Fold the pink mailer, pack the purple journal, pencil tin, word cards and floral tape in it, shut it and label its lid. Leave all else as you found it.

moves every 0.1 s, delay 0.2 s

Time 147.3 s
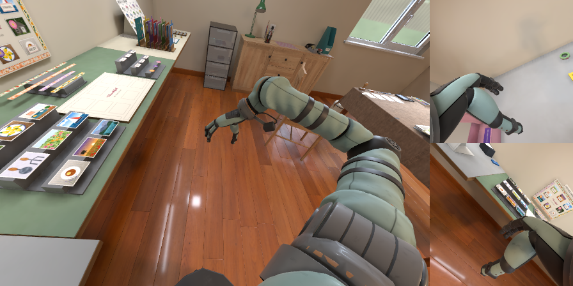C545 R518585337500600500400500502066t513500604i518578606m503579605e607555309 L386529094499600498585502553068t513501605i518421606m504420605e455541104 E460534

B506497498
B512494495
B522489492
B531484489
B539479487
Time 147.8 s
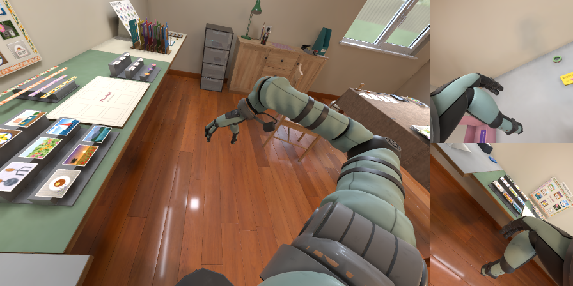C544 R518584339500600501400500502066t513500604i518578606m503579605e606555314 L386531094499600500585501553068t513501605i518421606m504420605e455541108 E460534

B545475485
B550472482
B554470481
B557469480
B559468480
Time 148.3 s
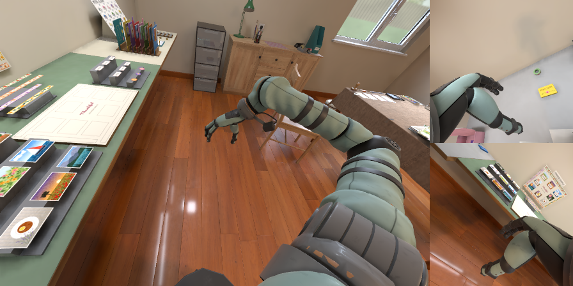C545 R518585338500600500400500502066t513500604i518578606m503579605e606555313 L386530094499600499585502553068t513501605i518421606m504420605e454541108 E460534

B558468479
B556469480
B553471481
B548474483
B542477485
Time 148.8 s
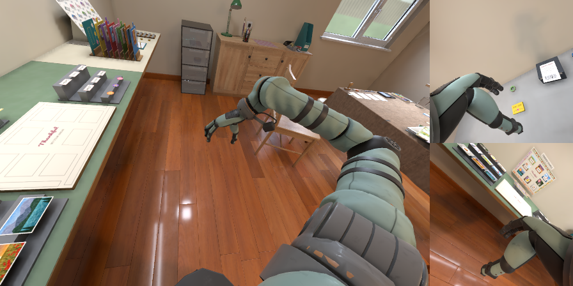C545 R518585338500600500400500502066t513500604i518578606m503579605e607555311 L386529094499600499585502553068t513501605i518421606m504420605e454541107 E460534

B535481488
B528486491
B519490494
B509495497
hold
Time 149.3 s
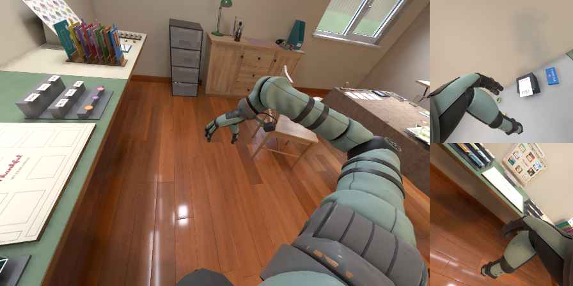C545 R519585337500600500400500502066t513500604i518578606m503579605e606555309 L386529094499600498585502553068t513501605i518421606m504420605e455541104 E460534

hold
hold
hold
hold
hold
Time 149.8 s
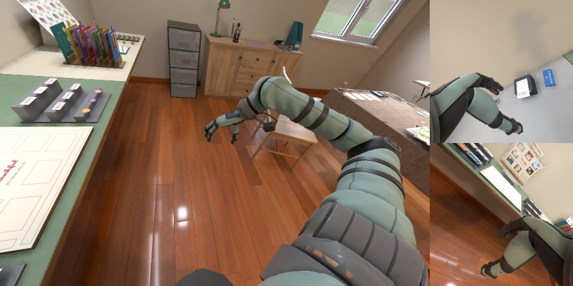C545 R518585338500600500400500502066t513500604i518578606m503579605e606555310 L386530094499600499585502553068t513501605i518421606m504420605e455541105 E460534

hold
hold
E502500
E513500
E535500
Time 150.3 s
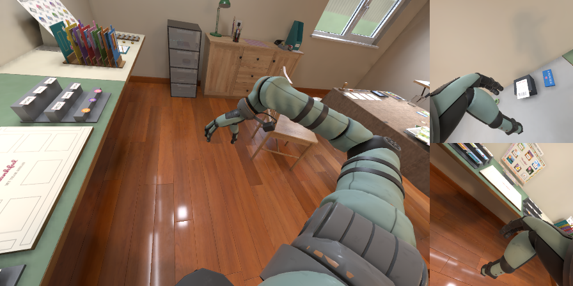C545 R518585338500600500400500502066t513500604i518578606m503579605e606555310 L386530094499600499585502553068t513501605i518421606m504420605e455541104 E460534

E563500
E591500
E617500
E638500
E654500
